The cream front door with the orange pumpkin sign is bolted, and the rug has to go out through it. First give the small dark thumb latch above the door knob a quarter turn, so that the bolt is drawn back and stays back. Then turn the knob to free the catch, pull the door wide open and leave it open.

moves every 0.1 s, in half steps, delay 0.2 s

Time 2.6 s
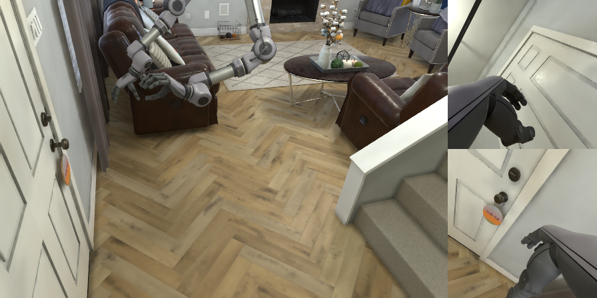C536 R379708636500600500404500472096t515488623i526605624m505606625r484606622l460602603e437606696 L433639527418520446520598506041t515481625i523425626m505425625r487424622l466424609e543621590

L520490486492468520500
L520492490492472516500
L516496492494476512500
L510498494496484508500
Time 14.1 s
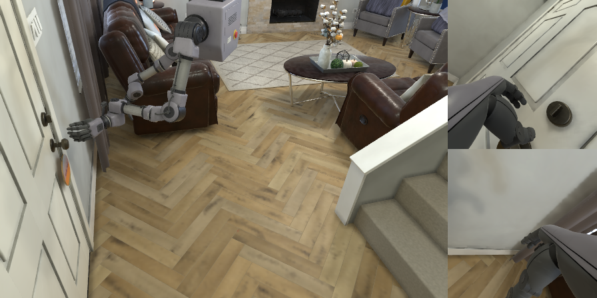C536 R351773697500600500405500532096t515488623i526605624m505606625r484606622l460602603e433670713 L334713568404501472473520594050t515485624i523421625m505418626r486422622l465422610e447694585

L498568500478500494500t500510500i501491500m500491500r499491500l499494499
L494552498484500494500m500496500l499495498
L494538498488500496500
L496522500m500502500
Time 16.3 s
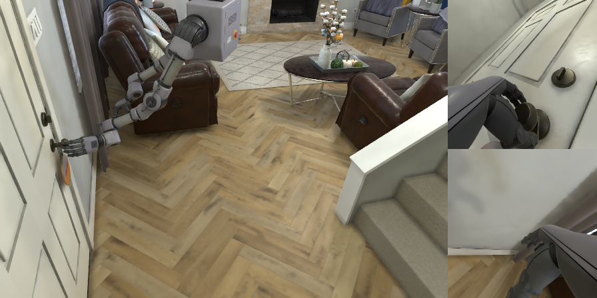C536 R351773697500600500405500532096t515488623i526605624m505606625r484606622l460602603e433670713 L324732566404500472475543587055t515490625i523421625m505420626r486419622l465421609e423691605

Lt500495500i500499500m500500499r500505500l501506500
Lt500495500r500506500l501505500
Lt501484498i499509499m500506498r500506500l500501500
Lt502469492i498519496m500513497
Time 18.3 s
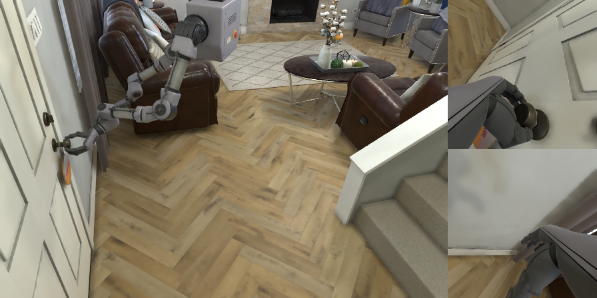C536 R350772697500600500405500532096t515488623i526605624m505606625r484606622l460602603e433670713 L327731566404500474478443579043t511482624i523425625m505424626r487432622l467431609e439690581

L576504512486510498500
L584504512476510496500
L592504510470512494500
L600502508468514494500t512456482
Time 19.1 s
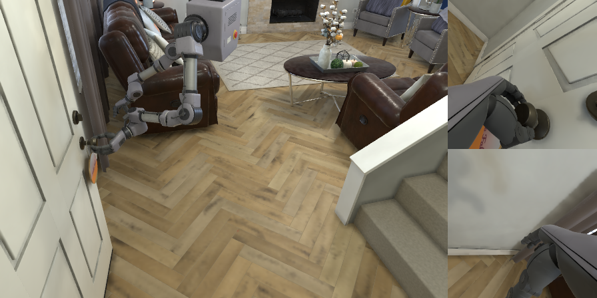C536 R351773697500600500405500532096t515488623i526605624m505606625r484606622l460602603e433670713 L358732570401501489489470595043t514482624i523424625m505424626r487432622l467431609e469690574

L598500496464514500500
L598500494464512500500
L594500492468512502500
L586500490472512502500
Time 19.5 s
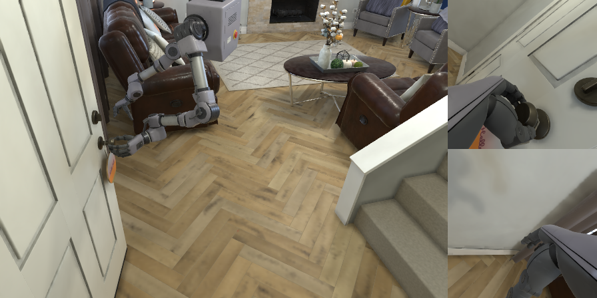C536 R351773698500600500405500532096t515488623i526605624m505606625r484606622l460602603e433670713 L379732571400501498498497600043t516482624i523424625m505425626r487432622l467431609e488686576

L572498490474510502500
L560498490476508502500
L548498492482508502500t506456483i498527492m500517495
L540498492486506502500
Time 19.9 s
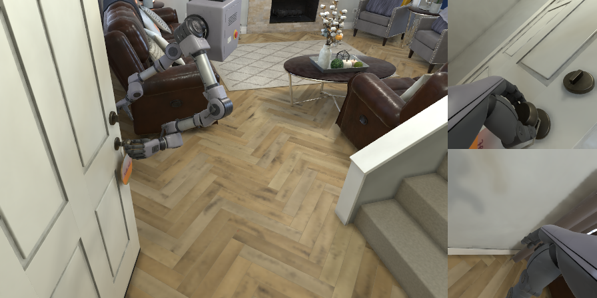C536 R351773697500600500405500532096t515488623i526605624m505606625r484606622l460602603e433670713 L396732569400501505505517598042t518482624i523424625m505425626r487432622l467431609e501682578

L530498494490504504500
L520498496492502502500
L508498498
hold
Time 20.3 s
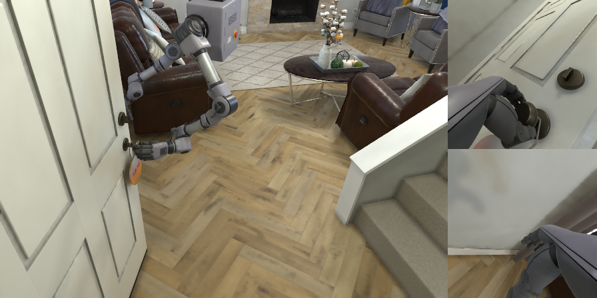C536 R351773698500600500405500532096t515488623i526605624m505606625r484606622l460602603e433670713 L407732568401501510510531594042t517482624i523424625m505425626r487432622l467431609e506679579

hold
Lt506456483
hold
hold
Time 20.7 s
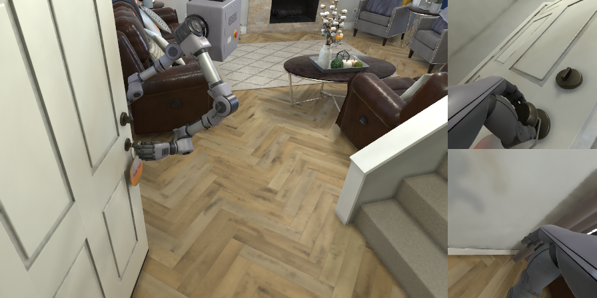C536 R351773697500600500405500532096t515488623i526605624m505606625r484606622l460602603e433670713 L408732567401501511510533594042t517482624i523424625m505425626r487432622l467431609e506679579

hold
hold
B498500500
B494500498
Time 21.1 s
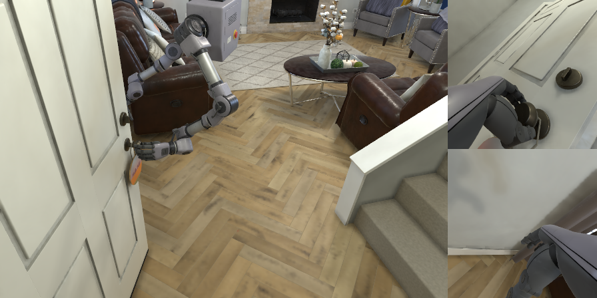C536 R351773698500600500405500532096t515488623i526605624m505606625r484606622l460602603e433670713 L408732567401501511510533594042t516482624i523424625m505425626r487432622l467431609e506679579

B488500495
B481501492
L508500498 B474501489
L508500498 B468502486
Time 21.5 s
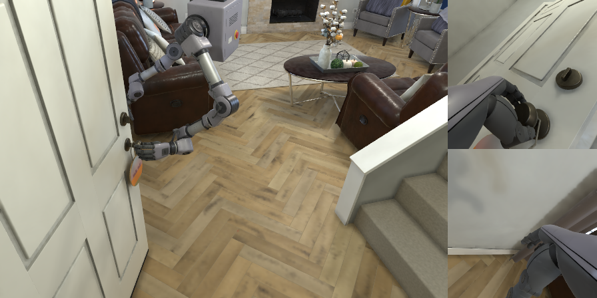C536 R352772698500600500405500533096t515488623i526605624m505606625r484606622l460602603e435670713 L408732567401501511510533594042t515482624i523424625m505425626r487432622l467431609e508679578

B462502483
B456503481
B451503479
B446503477
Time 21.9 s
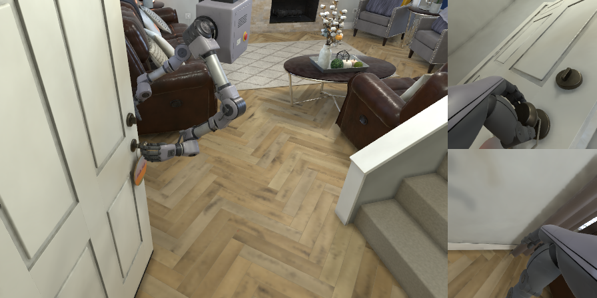C536 R366772698500600500407500537096t515488623i526605624m505606625r484606622l460602603e449670710 L417732566401500515514533593042t515482624i523424625m505425626r487432622l467431609e516679573

B442503475
B437504473
B435504472
B431504471
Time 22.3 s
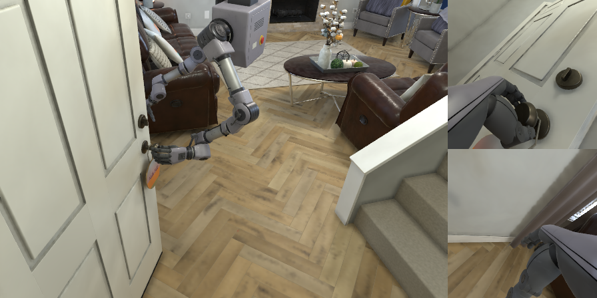C536 R389772698500600500410500543096t515488623i526605624m505606625r484606622l460602603e473670704 L431732562402500522520533592042t515482624i523424625m505424626r487432622l467431609e531679563

B428505469
B426505468
Lt506457483m500518494 B426505468
B425505468
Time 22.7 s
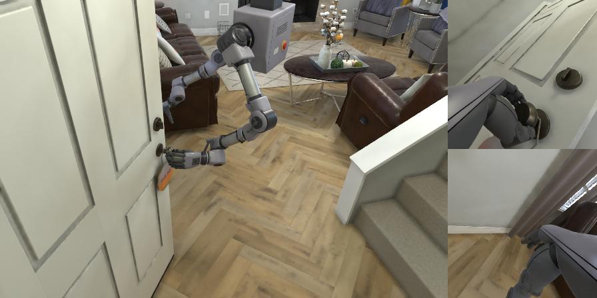C536 R419772695500600500414500550096t515488623i526605624m505606625r484606622l460602603e503670694 L449732556405500530528533590042t516482624i523424625m505424626r487432622l467431609e548679548

B425505468
B426505468
B425505468
B427505468
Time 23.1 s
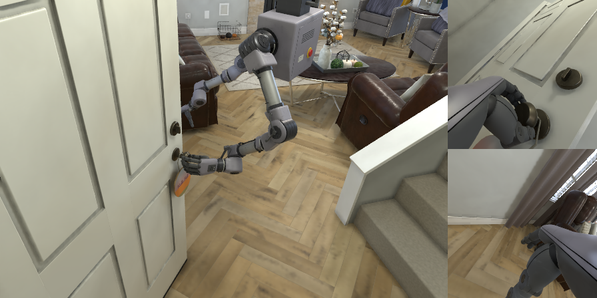C536 R451773688500600500419500558096t515488623i526605624m505606625r484606622l460602603e534670680 L468732547408501539537533587042t515482624i523424625m505425626r487432622l467431609e566679530

B431505470
B433505471
B437504473
B440503474
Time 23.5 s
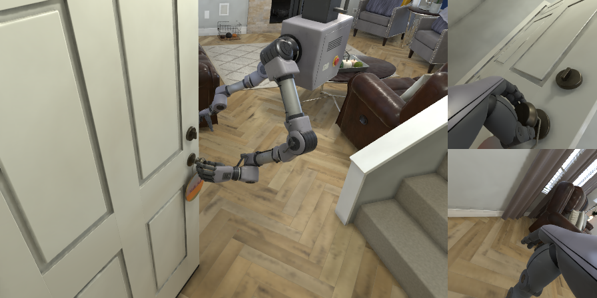C536 R478773681500600500424500565096t515488623i526605624m505606625r484606622l460602603e563670663 L483732539411501546544533584042t515482624i523424625m505424626r487432622l467431609e581679511

B444503476
B448503478
B454503480
B460502483
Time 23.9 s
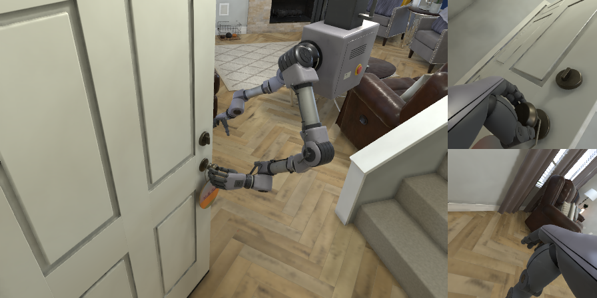C536 R506773670500600500430500571096t515488623i526605624m505606625r484606622l460602603e586670648 L499732528416501554551533579042t515482624i523424625m505424626r487432622l467431609e592679495

B466502485
B472501488
B478501490
B485501494
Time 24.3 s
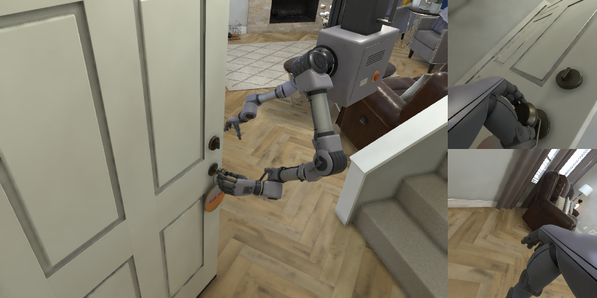C536 R522773662500600500434500575096t515488623i526605624m505606625r484606622l460602603e601670636 L508732521419501558555533577042t515482624i523424625m505425626r487432622l467431609e599679483

B492501497
hold
hold
hold
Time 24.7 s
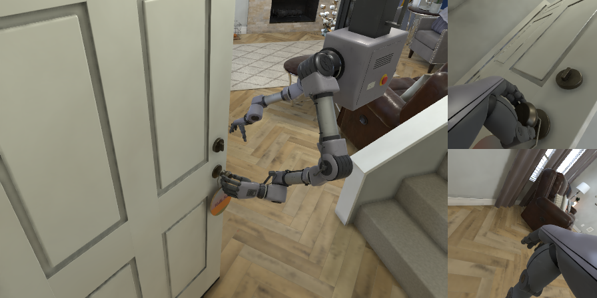C536 R529773659500600500435500576096t515488623i526605624m505606625r484606622l460602603e607670631 L511732518420501560557533575042t515482624i523424625m505425626r487432622l467431609e602679478

hold
hold
hold
L500500500500500500500
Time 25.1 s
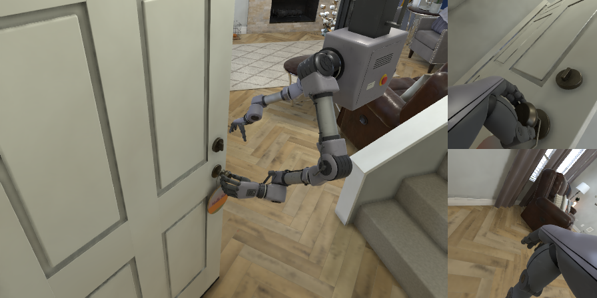C536 R528773660500600500435500576096t515488623i526605624m505606625r484606622l460602603e607670631 L511732519420501560557533575042t515482624i523424625m505425626r487432622l467431609e602679478

hold
hold
hold
B498500499
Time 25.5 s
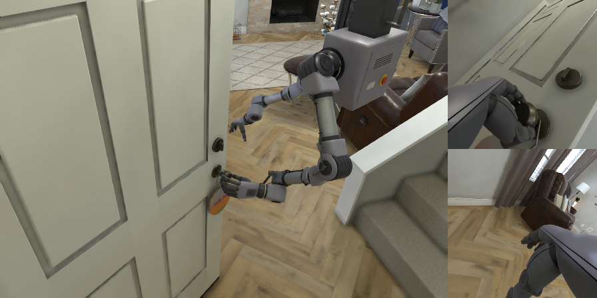C536 R528773659500600500435500576096t515488623i526605624m505606625r484606622l460602603e607670631 L511732519420501560556534575042t515482624i523424625m505425626r487432622l467431609e602679478

B494500497
B487501494
B480501492
B473501489
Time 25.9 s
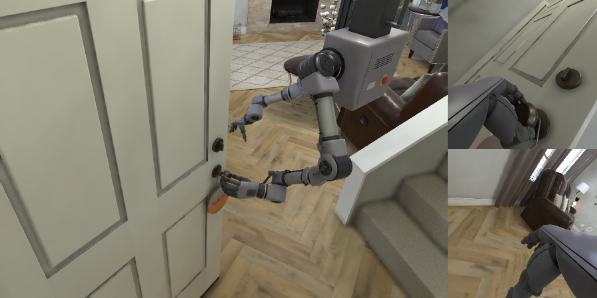C536 R529772659500600500435500576096t515488623i526605624m505606625r484606622l460602603e608670630 L511732518420500560557534575042t515482624i523424625m505425626r487432622l467431609e602679478

B467501487
B461502484
B456503482
B451503480
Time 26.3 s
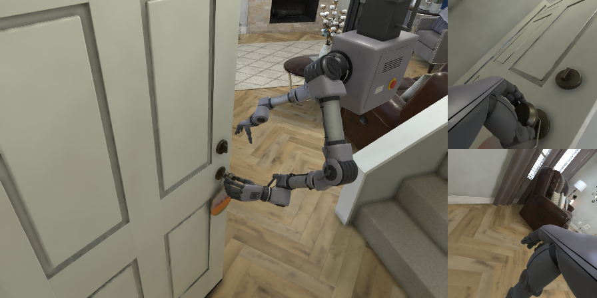C536 R538772654500600500438500578096t515488623i526605624m505606625r484606622l460602603e616670623 L516732514422500562559534574042t515482624i523424625m505425626r487432622l467431609e606680470

L502500496 B446503478
B441503476
B438504474
B434504472
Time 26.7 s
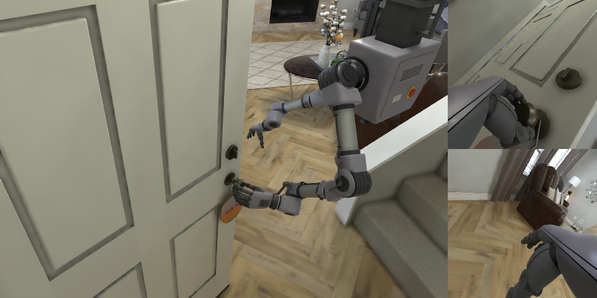C536 R556772643500600500442500582096t515488623i526605624m505606625r484606622l460602603e632670607 L526732505426500567563534570042t515482624i523424625m505425626r487432622l467431609e613679456

B431505471
B428505470
B427505470
B425505469
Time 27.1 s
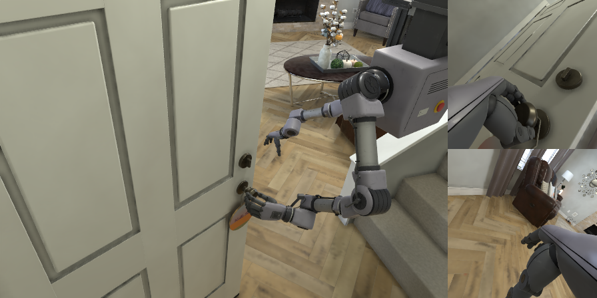C536 R579772627500600500449500586096t515488623i526605624m505606625r484606622l460602603e652670585 L538732491431501573569534565042t515482624i523424625m505425626r487432622l467431609e621679435

B425505469
B425505469
B425505469
B427505469
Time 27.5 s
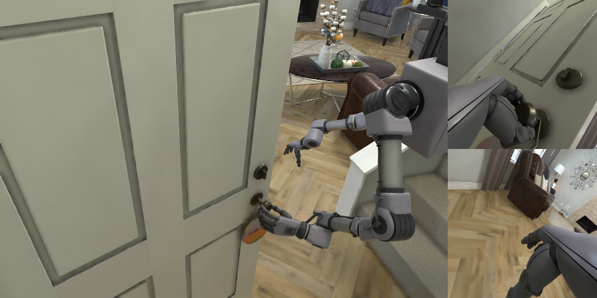C536 R603773605500600500457500590096t515488623i526605624m505606625r484606622l460602603e672670557 L550732474438501579574534558042t515482624i523424625m505425626r487432622l467431609e627679411

B426505469
B430504471
B431504472
B436504473
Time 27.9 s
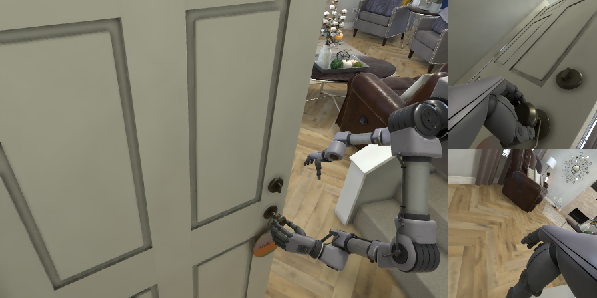C536 R626773582500600500465500594096t515488623i526605624m505606625r484606622l460602603e690670528 L561732456446501584579534551042t515482624i523424625m505425626r487432622l467431609e632679387

B439504475
B443503476
B447503478
B453503480
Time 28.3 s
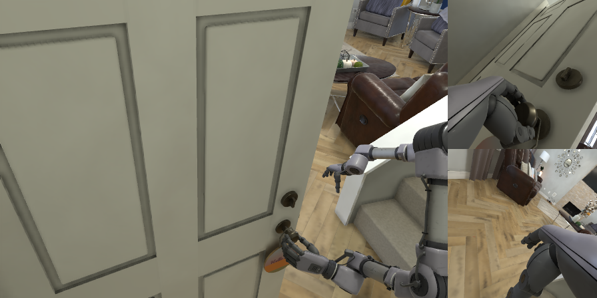C536 R644773560500600500473500596096t515488623i526605624m505606625r484606622l460602603e703670501 L569732439453501588583534544042t515482624i523424625m505424626r487432622l467431609e634679365

B457503482
B463502485
B468501487
B475501490
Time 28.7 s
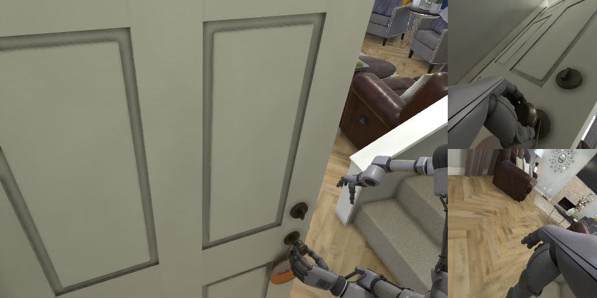C536 R656773543500600500479500598096t515488623i526605624m505606625r484606622l460602603e712670481 L574732427458501591586534539042t515482624i523424625m505424626r487432622l467431609e635679348

B481501492
B489500495
B495500497
hold
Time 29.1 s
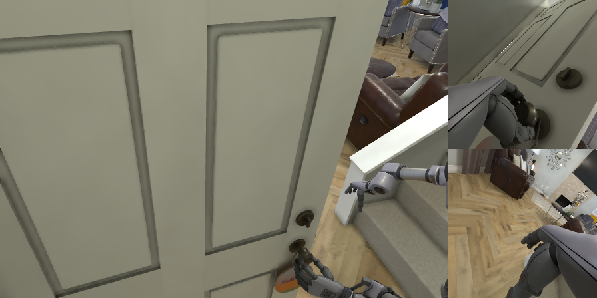C536 R662773533500600500482500598096t515488623i526605624m505606625r484606622l460602603e716670469 L576732419461501592587534536042t515481624i523424625m505424626r487432622l467431609e635679339

hold
hold
hold
hold
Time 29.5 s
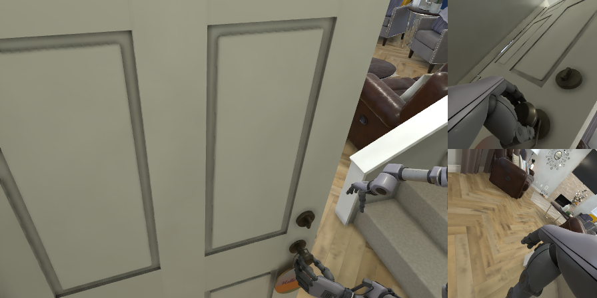C536 R663773532500600500483500598096t515488623i526605624m505606625r484606622l460602603e716670468 L576732419462501592587534536042t514481624i523424625m505424626r487432622l467431609e634679339

L502500500500500500500
hold
hold
L502500498t507463488i498524494m500517495
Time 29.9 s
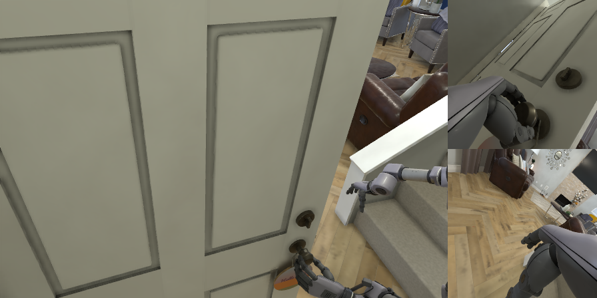C536 R663773532500600500483500598096t515488623i526605624m505606625r484606622l460602603e716670468 L576732419462501592587534536042t514481624i523424625m505424626r487432622l467431609e634679339

Lt503484497i499510498m500507498
L504500496t500501500i500499500m500500501
Lm500499500r500499500l500499500
Lr500498500
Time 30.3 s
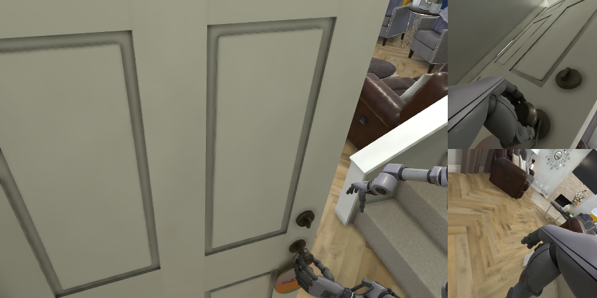C536 R663773532500600500483500598096t515488623i526605624m505606625r484606622l460602603e716670468 L576732419462501592587534536043t514482624i523423626m505423626r487432622l467431609e634679339

L502502496t501500500i500500499m500500499l500498500
L506502488t501502500i500499500m500499500r500497500l499497500
L510502478t501506499i500495500m500495499r499493500l498492500
L516500466t501510500i501491500m500492499r499487500l497487500
